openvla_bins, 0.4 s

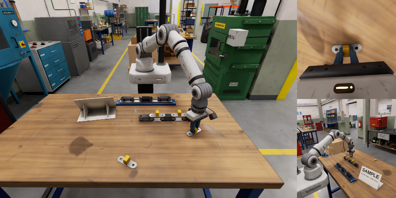R 238 158 768, 1 86 51, -85 28 -45, 18. Base. Camera 551, -1 -86 -51

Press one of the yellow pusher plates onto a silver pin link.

128 116 122 128 129 129 0 128 128 128
